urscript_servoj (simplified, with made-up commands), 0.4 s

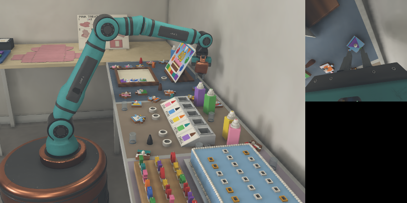R joints 18 22 81 0 76 110, 834 -258 81, 0 0 -100, 78 -63 0, 27. Base. Camera -400 -1533 710, 52 74 -41, 82 -57 2
servoj([0.3228, 0.3891, 1.4157, 0.0006, 1.3337, 1.9261])
rq_move(192)
set_base([0.000, 0.000, 0.0000])

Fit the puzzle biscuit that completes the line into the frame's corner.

servoj([0.3226, 0.3929, 1.4408, -0.0006, 1.3033, 1.9244])
set_base([0.000, 0.000, -0.0001])
